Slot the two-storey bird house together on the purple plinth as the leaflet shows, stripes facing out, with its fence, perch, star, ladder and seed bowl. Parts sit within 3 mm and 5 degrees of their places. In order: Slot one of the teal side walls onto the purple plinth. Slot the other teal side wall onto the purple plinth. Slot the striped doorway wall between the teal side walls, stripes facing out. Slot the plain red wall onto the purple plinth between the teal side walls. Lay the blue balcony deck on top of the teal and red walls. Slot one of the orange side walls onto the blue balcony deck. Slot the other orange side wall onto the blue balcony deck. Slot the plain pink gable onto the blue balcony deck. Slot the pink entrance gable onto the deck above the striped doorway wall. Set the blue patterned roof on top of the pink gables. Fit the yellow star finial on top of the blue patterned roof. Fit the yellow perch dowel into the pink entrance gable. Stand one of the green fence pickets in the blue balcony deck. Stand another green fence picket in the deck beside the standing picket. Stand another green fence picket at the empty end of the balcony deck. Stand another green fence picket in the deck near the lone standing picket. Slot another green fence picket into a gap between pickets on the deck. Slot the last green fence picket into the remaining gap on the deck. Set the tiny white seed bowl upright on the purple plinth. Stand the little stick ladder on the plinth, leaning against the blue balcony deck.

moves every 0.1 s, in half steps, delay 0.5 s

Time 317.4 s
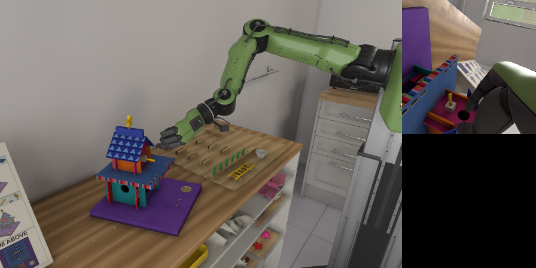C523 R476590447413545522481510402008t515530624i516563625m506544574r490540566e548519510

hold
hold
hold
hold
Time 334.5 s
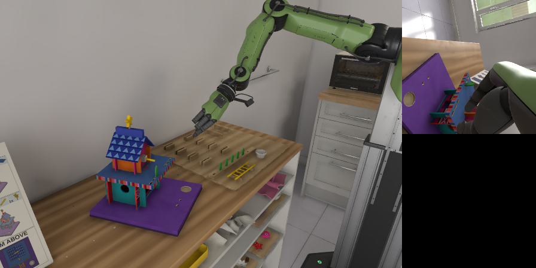C523 R500589463439578510479496402009t515530625i515563626m507544574r490540566e564502526

R533548536493520495500
R540556543491522493500
R549556546491524493500
R552554545493526493500
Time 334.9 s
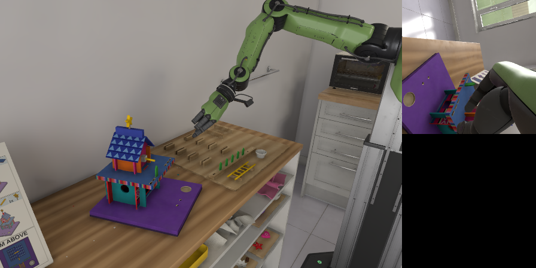C523 R500590463439579510478496402009t515530625i515563626m507544574r490540566e564502526

R556552541493528493500
R557548537493526493500
R546536530495520493500
R531522520497514494500
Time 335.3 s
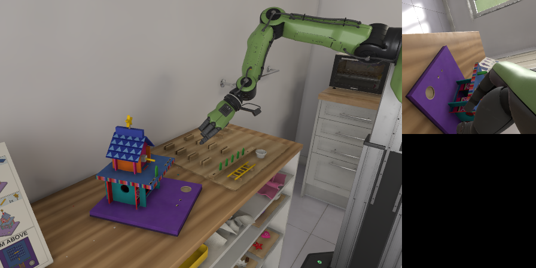C523 R507601472444582514464492407010t515529625i515564626m507544574r490540566e565510534

R517510510
hold
hold
hold
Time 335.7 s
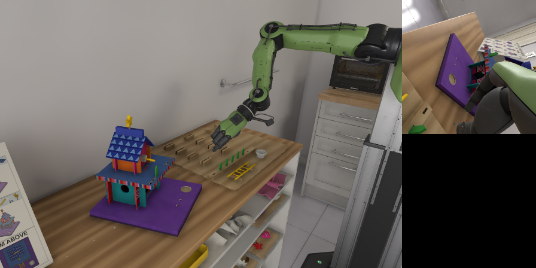C523 R519612481452586520446489416010t515529625i515564626m507544574r490540566e569522544

R500502500
R500510500e500510498
R500522498e500522498
R500530498e498530498
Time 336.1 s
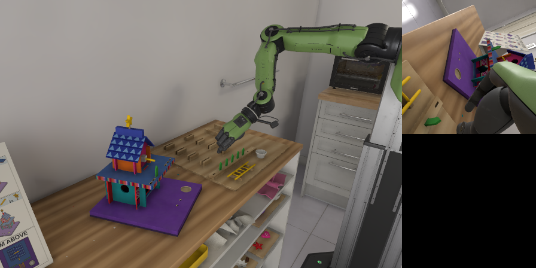C523 R522613483454586521442489419010t515529625i515564626m507544574r490540566e571525547

R500526498e500524498
hold
hold
hold
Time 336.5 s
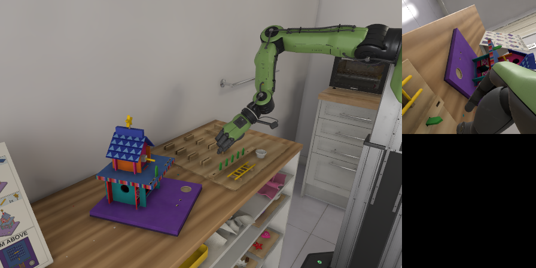C523 R522615483454586521442489419010t515529625i515564626m507544574r490540566e571526547

hold
hold
R500502500
R500512500e500514500
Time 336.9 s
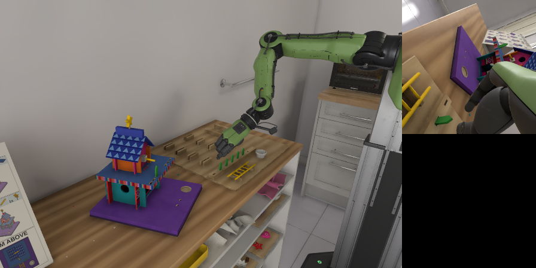C523 R522619483454587521443489419010t515529625i515564626m507544574r490540566e571530547

R500528500e500528500
R500540500e500540500
R500542498e500540498
R500532498e498532498
Re500516498
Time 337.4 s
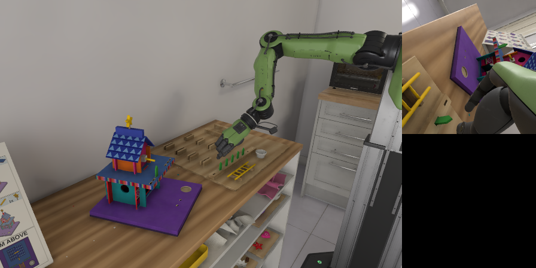C523 R522619483455587521443490419010t515529625i515564626m507544574r490540566e571530547

R502502500
hold
hold
hold
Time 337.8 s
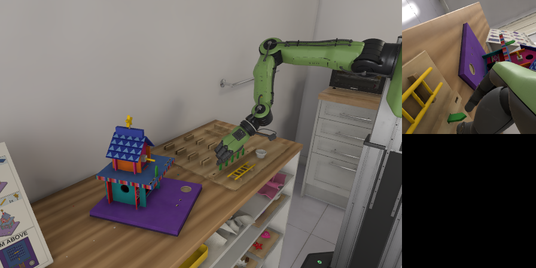C523 R522627483454587521442489419010t515529625i515564626m507544574r490540566e571538547

Rt500505500i501495500
Rt500506500i501493500
Rt500506500i501493500
Rt500506500i501493500
